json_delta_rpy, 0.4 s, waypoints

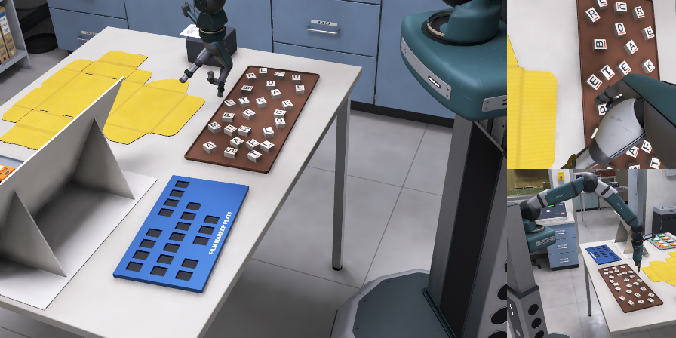R 512 -403 99, 59 13 -80, -78 -17 -60, 72, tips 15 -12 123, 15 106 124, 6 44 78. Base. Camera 689 1049 937, -16 -78 -61, -97 23 -5

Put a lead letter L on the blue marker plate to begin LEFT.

{"arm": {"position": {"x": -14.1, "y": -12.0, "z": -3.8}, "rotation": {"roll": -2.3, "pitch": -2.0, "yaw": 4.1}, "grip": 0.51, "thumb": {"thumb_x": 0.0, "thumb_y": 17.0, "thumb_z": 2.0}, "index": {"index_x": 0.0, "index_y": -12.1, "index_z": 2.0}, "middle": {"middle_x": -0.1, "middle_y": -0.7, "middle_z": -3.9}}}
